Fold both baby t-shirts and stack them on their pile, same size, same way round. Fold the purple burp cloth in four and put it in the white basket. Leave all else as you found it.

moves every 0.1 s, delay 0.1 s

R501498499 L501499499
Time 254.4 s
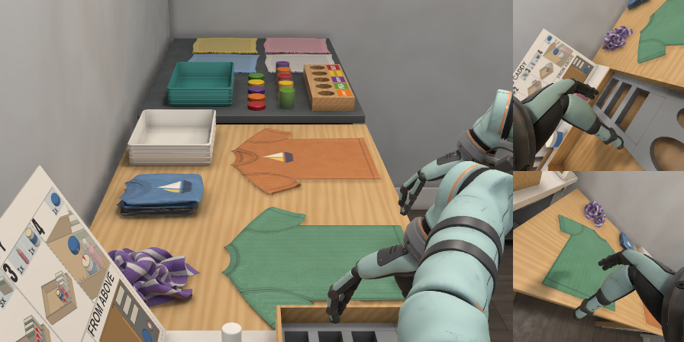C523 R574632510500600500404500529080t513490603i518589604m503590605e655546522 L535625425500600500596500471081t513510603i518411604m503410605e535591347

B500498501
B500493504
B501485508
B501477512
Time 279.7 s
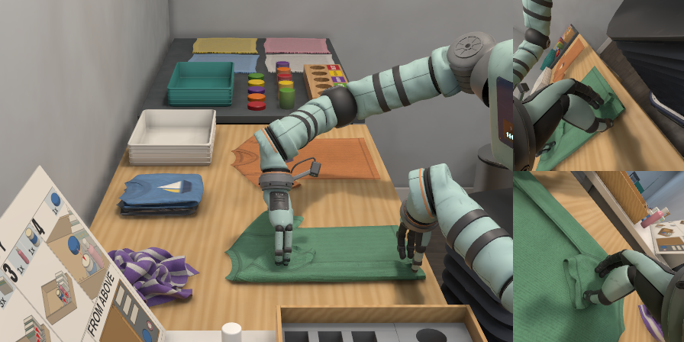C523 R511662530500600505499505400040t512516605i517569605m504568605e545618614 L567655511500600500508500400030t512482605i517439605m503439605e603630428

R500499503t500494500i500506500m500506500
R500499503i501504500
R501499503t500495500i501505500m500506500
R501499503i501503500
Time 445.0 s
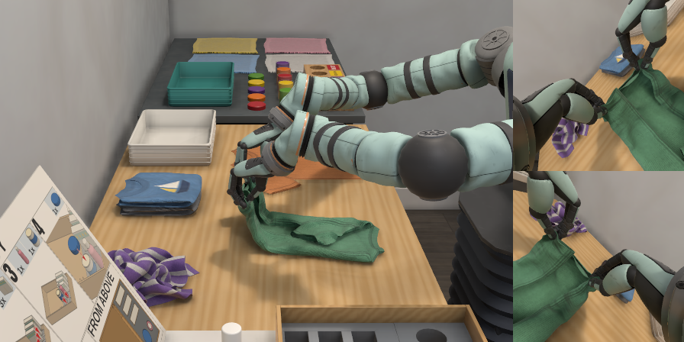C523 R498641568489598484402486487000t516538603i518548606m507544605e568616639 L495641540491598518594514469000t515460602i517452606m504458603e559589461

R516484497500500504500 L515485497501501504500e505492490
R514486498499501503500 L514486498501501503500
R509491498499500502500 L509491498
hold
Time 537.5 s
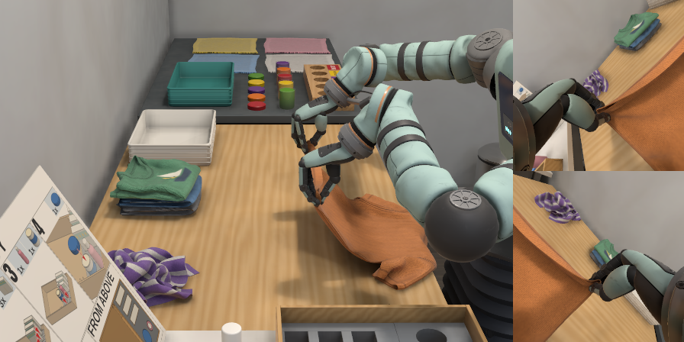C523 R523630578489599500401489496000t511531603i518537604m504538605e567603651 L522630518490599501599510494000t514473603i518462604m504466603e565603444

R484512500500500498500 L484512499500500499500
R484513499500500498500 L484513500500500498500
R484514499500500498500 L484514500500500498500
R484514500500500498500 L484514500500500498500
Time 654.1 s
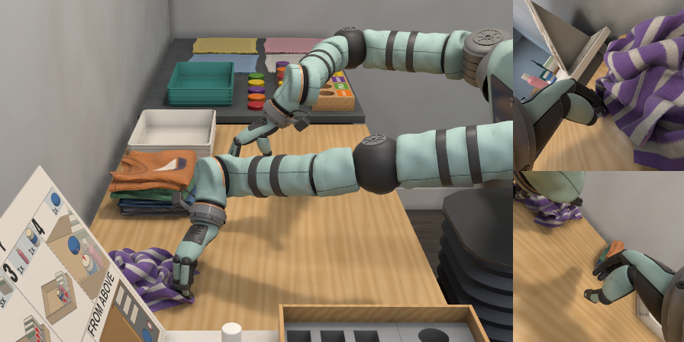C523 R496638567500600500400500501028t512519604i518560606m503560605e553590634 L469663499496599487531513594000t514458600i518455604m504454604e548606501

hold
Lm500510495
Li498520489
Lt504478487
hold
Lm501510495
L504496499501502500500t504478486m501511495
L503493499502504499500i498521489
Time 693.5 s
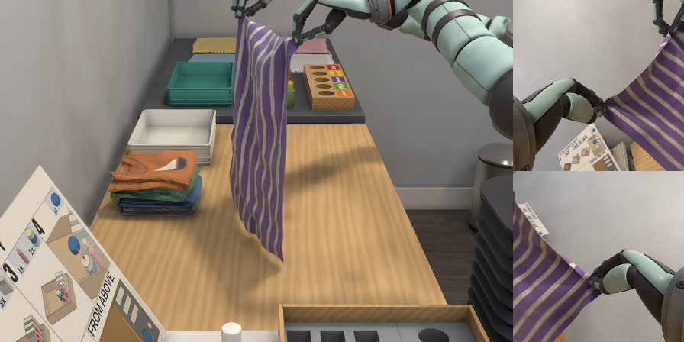C523 R493562576448579467433439457000t516539603i518548605m504543603e578571649 L517562523439579497579561503000t514458601i518455605m505458603e585567458

R512509505502500497500 L512510505500500496500
R512511506502500497500 L513510506500500496500
R513512505503500496500 L513511506500500495500
R514512506503500496500 L513512506500500495500
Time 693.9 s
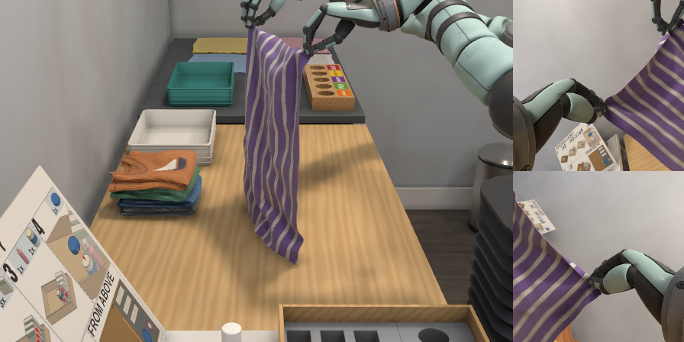C523 R498567578452582470431443456000t516539603i518548605m504543603e580572654 L522567525443582497582557504000t514458601i518455605m505458603e585567458

R514512505502499496500m500492496 L514513506500500495500
R514512506502500496500 L514512506500500495500
R514512506503500496500 L513512506500500495500
R514512506503500496500 L513512506501500495500
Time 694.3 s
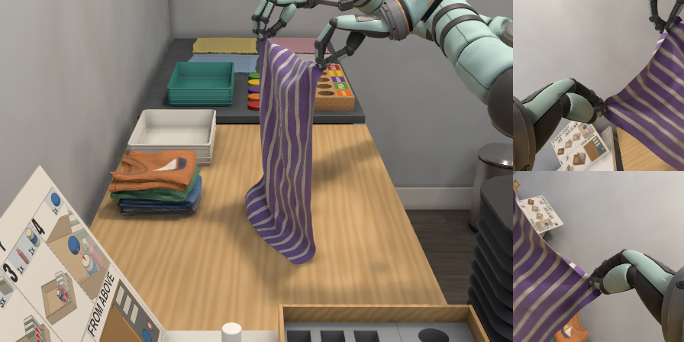C523 R504574580457586473427449454000t516539603i518548606m504543603e583573658 L528574528449586497586551504000t514458601i518455605m505458603e585566459

R513512505503500496500 L514512506501500495500
R513512505503500496500 L514512506500500495500
R513512505502499495500 L513512506500500496500
R512512505502499495500 L512511506500500496500
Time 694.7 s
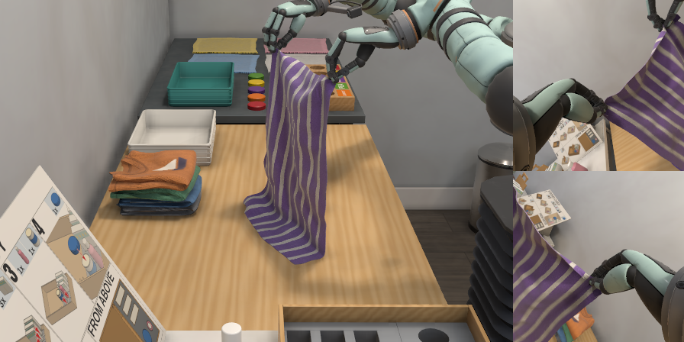C523 R509580583462589477425455452000t516539603i518548606m504543604e585573662 L533580530456590498590544504000t514458601i518455605m505458603e584566459

R512511505503500496500 L512511505500500495500
R513511505503500496500 L512512505500500495500
R513512505503500496500 L513512505500500495500
R513512505503500496500 L513511505501500495500
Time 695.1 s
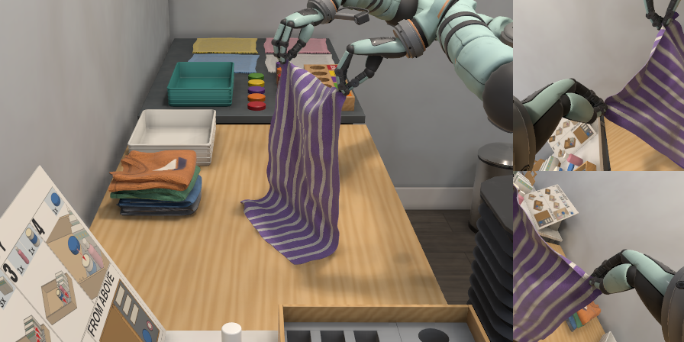C523 R515586585468592479422462450000t516539603i518548606m504543604e587574665 L538586533462592498592538504000t514458601i518455605m505458603e583565461

R512511505502500496500 L512511505501500495500
R512511504502500496500 L512512506500500495500
R512512504503500496500 L513512506500500496500
R513513506503500496500 L513512506500500496500
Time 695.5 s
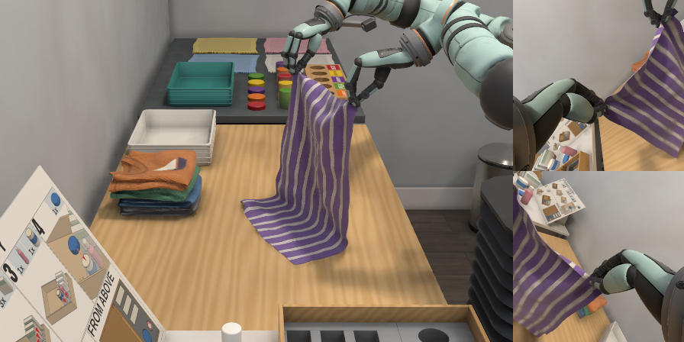C523 R520592588473595483420468449000t516539603i518548606m504543604e590574668 L544592535469595499595531504000t514458601i518455605m505458603e583565462

R514513506502500497500 L514513506500500496500
R515513505502500497500 L514513506500500496500
R514513506502500496500 L514513506500500496500
R514513506502500496500 L515513506501500496500
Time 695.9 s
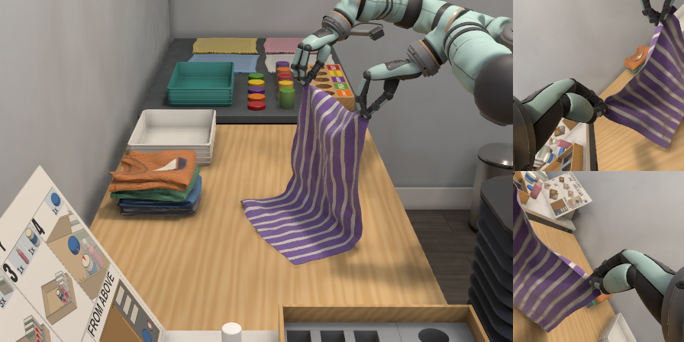C523 R525598590478597486418474448000t516539603i518548606m504543604e592575671 L549598538474597499597526504000t514458601i518455605m505458603e581564465

R514513506503500496500 L515514506501500495500
R514513505503499497500 L514513506500500495500
R514513505502500497500 L514513506500500496500
R515513506502500496500 L514513506500500496500
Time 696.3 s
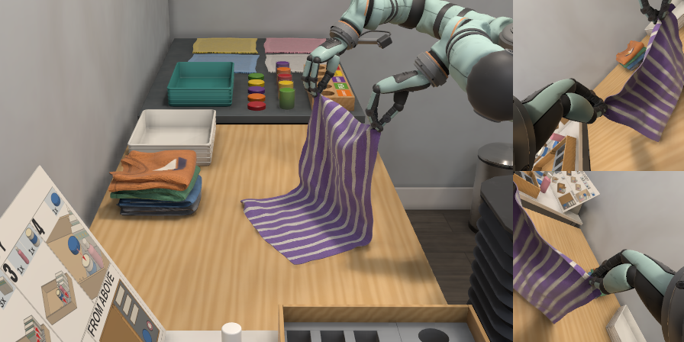C523 R531605593483598490417480447000t516539603i518548606m504543604e595576674 L555605541481598499598519504000t514458601i518455605m505458603e580564468

R515514506503500496500 L514514506500500495500
R514514506503500496500 L515514506501500495500
R513512505502500496500 L514512506501500496500
R509507502 L509507503
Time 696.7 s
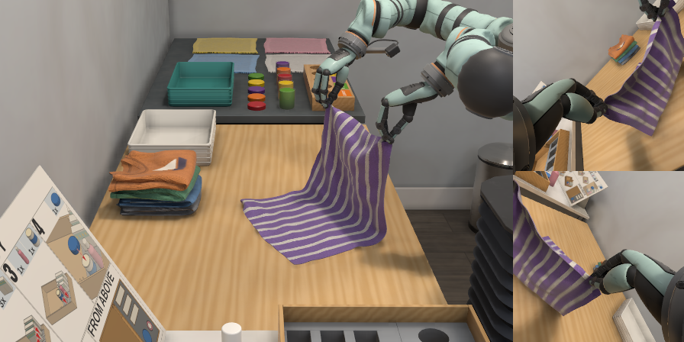C523 R537612596489599493416487447000t516540603i518548606m504543604e598577676 L561612544487599499599513504000t514458601i518455605m505458603e578564471

R504501500501500499500 L503501500500500499500e498506500
Le499505500
R500498499 L501499499
hold
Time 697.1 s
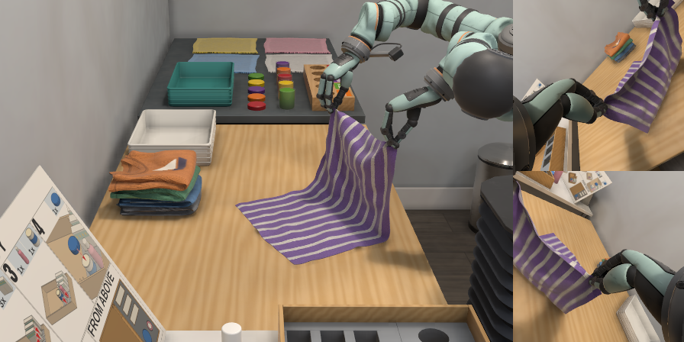C523 R540614597491599494416490447000t516540603i518548606m504543604e599577677 L563614545490599500599510504000t514458601i518455605m505458603e577565473

hold
hold
Ri498476487
hold
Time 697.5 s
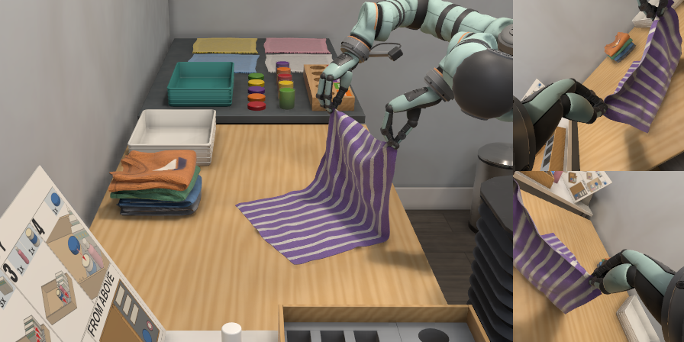C523 R539614597491599495416490447000t516540603i518548606m504543604e599577677 L563614545490599500599510504000t514458601i518455605m505458603e577565473

hold
hold
hold
hold
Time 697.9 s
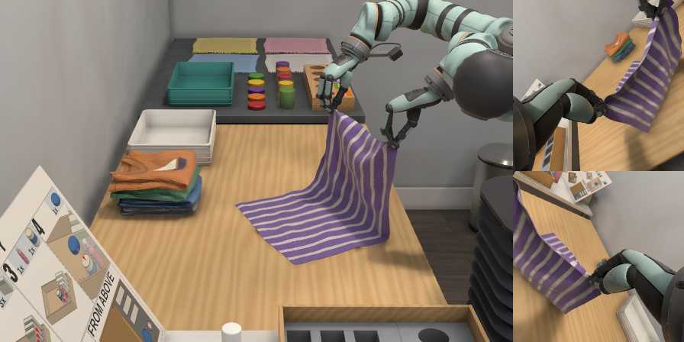C523 R539614597491599495416490447000t516540603i518548606m504543604e599577677 L563614544490599500599510504000t514458601i518455605m505458603e577565473

hold
hold
hold
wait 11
R495503498501500499500e494500495 L493503497500498499500
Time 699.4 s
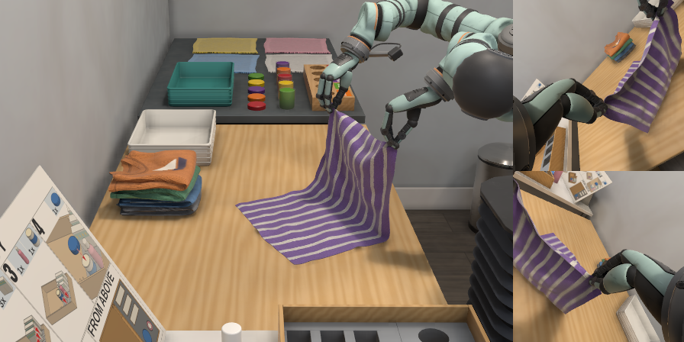C523 R539614597491599495416490447000t516540603i517548606m504543604e599577677 L563614544490599500599510504000t514458601i518455605m505458603e577565473

R488507496501501498500 L485507495500496498500
R485509494501501498500 L481510493500496497500
R485509494502501498500 L481510493500496497500
R486509495502502498500 L482509493501496497500
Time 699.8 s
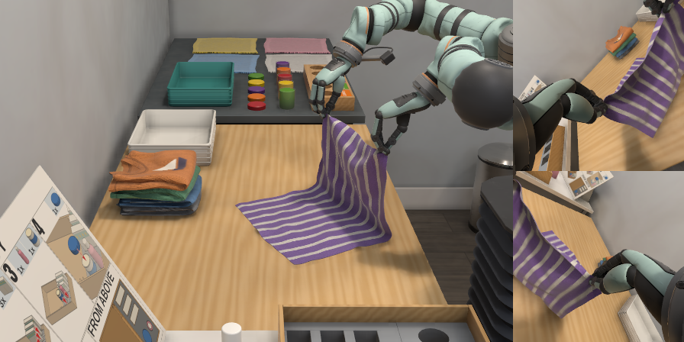C523 R535617596494600496415492447000t516540603i518548606m504543604e595578674 L558617543493600499599507509000t514458601i518455605m505458603e577569471

R487508495502502498500 L483508493501496497500e499519494
R487508494502501498500 L484508493501496498500
R486508493501501498500 L485508493500496498500
R486508492501501498500 L486508493500496498500
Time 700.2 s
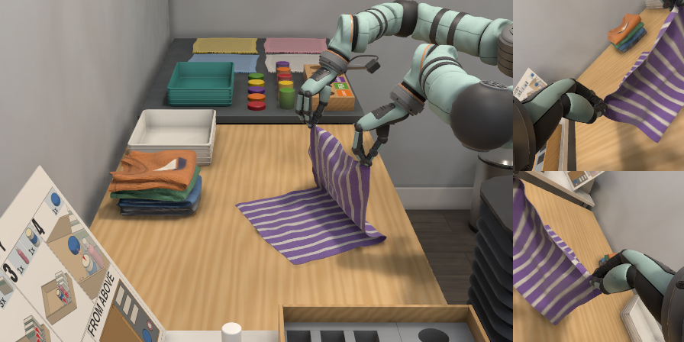C523 R528621594498600499414497449000t516540603i518548606m504543604e590580669 L550621540498600500599502515000t514458601i518455605m505458603e576576469

R486508493502501498500 L486508493501496498500
R486508493502501498500 L486508493501496498500
R486508492501501498500 L486508493501496498500
R486508493501502498500 L486508493501497498500
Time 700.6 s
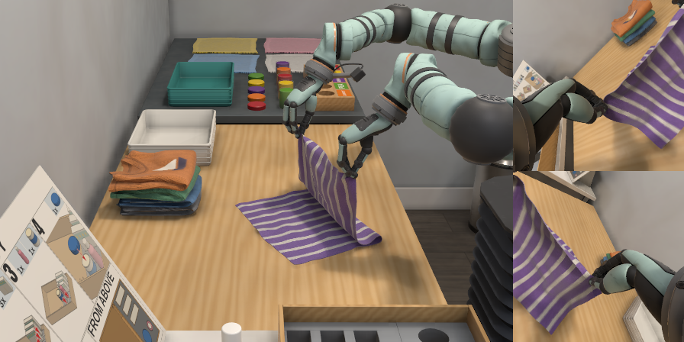C523 R522626591502600501413502450000t516540603i517548606m504543604e584583663 L543626537502600500598498521000t514458601i518455605m505458603e576580468

R486508493501502498500 L486509493501496497500
R486510493502501498500 L486510493501495497500
R486513493502501498500 L486513493501495497500
R486514492502502497500 L486514493501495497500
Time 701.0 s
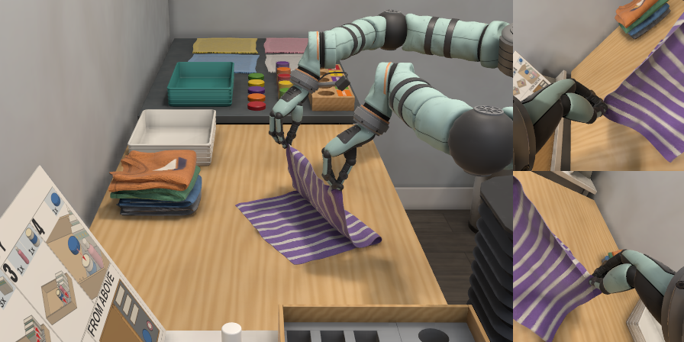C523 R515630588506600503412507452000t516540603i517548606m504543604e579585656 L536630534507600502596493527000t514458601i518455605m505458603e576583467

R486514492502502497500 L486514493501495497500
R486514493502501497500 L486514493501495497500
R487514494502501497500 L487514493501495497500
R489514494501502498500 L489514494501495498500
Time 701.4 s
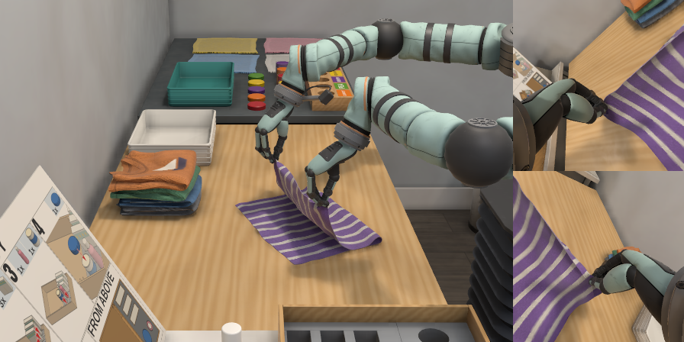C523 R508637585511599506412513455000t516540603i517548606m504543604e575589647 L529637531512599504593487534000t514458601i518455605m505458603e576588468

R491514495501502498500 L491515495502494498500
R492515496501501498500 L492515496502494498500
R492515496501501498500 L492514496501495498500
R492515496502502498500 L492515496501495497500
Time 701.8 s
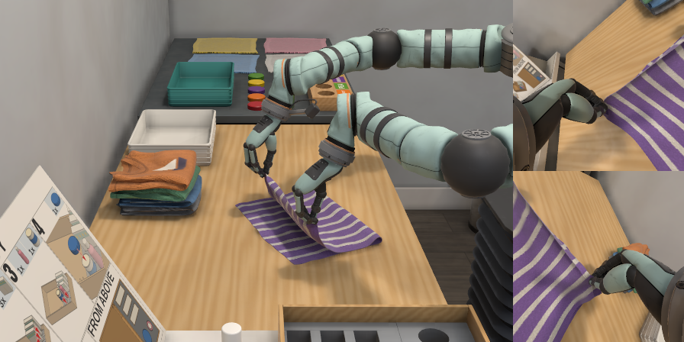C523 R503645582516598507412517457000t516540603i517548606m504543604e573593639 L525645529515599508589483542000t514458601i518455605m505458603e575592469

R493515496502502498500 L492515495501495498500
R494515497501501498500 L494515496501495498500
R496514498501501499500 L496514498501496498500
R497514498501501499500 L497514498501497499500
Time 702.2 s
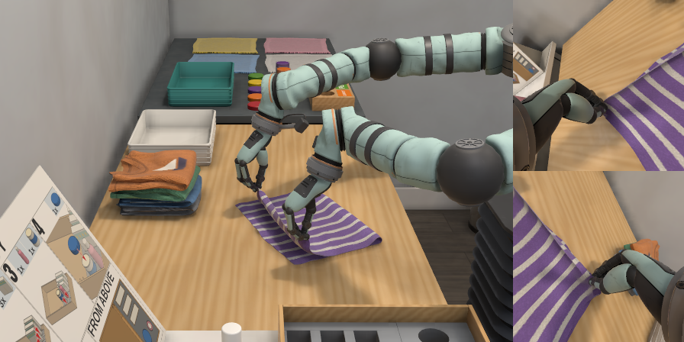C523 R499652581520598509411522459000t516540603i517548606m504543604e571597630 L521652527519598510585478548000t514458601i518455605m505458603e575597471

R497512498501501499500 L497513498501497499500
R499507499501501499500 L499507499501498499500
L500501499
L501498500
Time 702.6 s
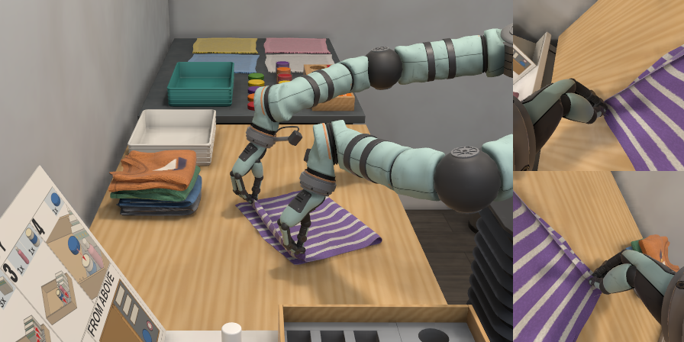C523 R498658580522597510411525461000t516540603i517548606m504543604e571600624 L519658527521597513582476551000t514458601i518455605m505458603e574600473

hold
hold
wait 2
R502498501
L501498501
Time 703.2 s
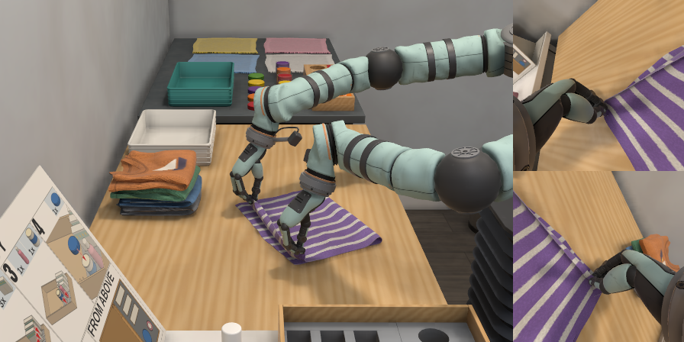C523 R498658580522597510411524461000t516540603i517548606m504543604e571600624 L519658527521597513582476551000t514458601i518455605m505458603e575600473

hold
L501498500
hold
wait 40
R501502500 L500502500
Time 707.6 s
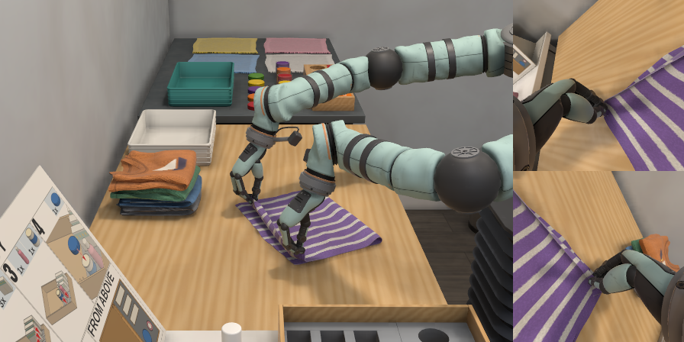C523 R498658580522597510411524461000t517540603i517548606m504542604e571600625 L519658527521597513582476551000t514458601i518455605m505458603e574600473

R500506500 L500506500
R500507500 L500508499
R501507500 L500507499
L500503500
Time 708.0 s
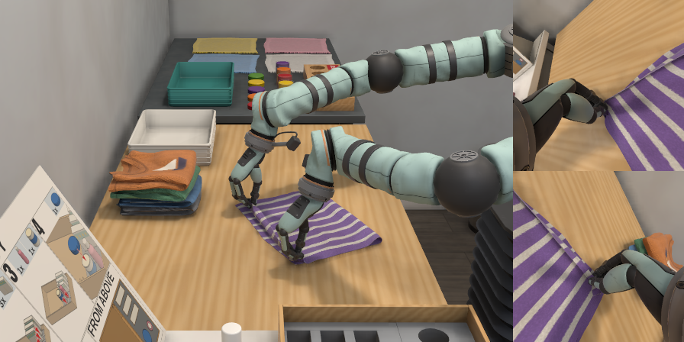C523 R497661580522597510411525461000t517540603i517548606m504542604e571601623 L519661526521597513582476551000t514458601i518455605m505458603e575601473

hold
R502499501
hold
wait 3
R499499500498500504500 L500500499498500503500
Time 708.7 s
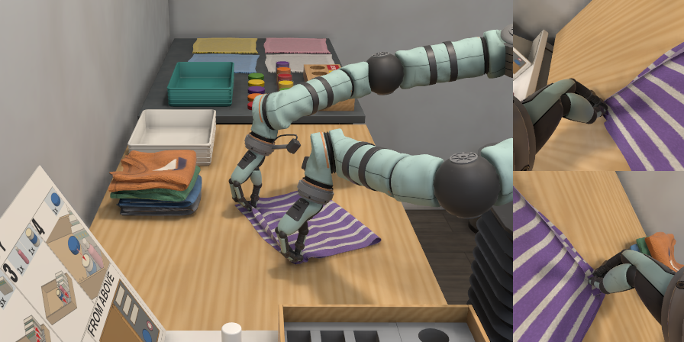C523 R497662580522597510411524461000t517540603i517548606m504542604e571602622 L518661526521597513582476551000t514458601i518455605m505458603e575602473

R498500499496500508500t500523487i499479490m500495497 L498500498496500507500t502482489i498518490m499506497
R498499499495500510500t497504497i500492496m499504500 L498499498494500510500t500499499i499505497m499497500
R499498500495500512500t496494501i500498499m499505501 L499499498493500511500t499509503i499498500m499495502
R499498500494500513500t495485502i500505500m499511502e504502521 L499498499492500512500t499518503i500491500m500488502
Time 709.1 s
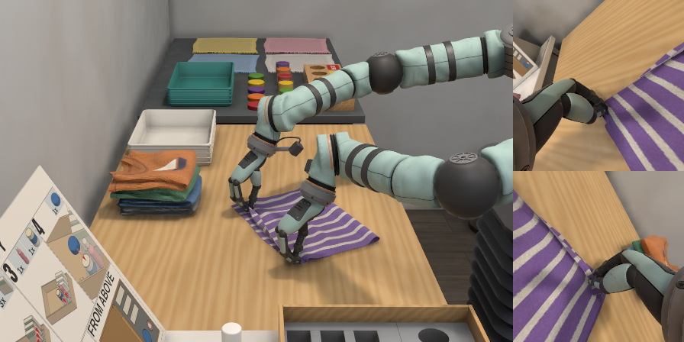C523 R496662579513599506409514460000t517540603i518549606m504543604e572603627 L517662525512599508584486552000t513458601i518455605m504458603e575602473

R499497500493500514500t495488502i500501500m500506502 L499497499491500513500t500513503i500496500m500494502
R500496500493500515500t497486501i500507500m500508501 L499496499491500514500t500512501i500493500m500492500
R500496499494500514500t499488500i500510500m500510500 L499495499492500514500t500511500i500490500m500490500
R498496498495500512500i500510500m500510500 L498496498493500511500t500510500i500490500m500490500
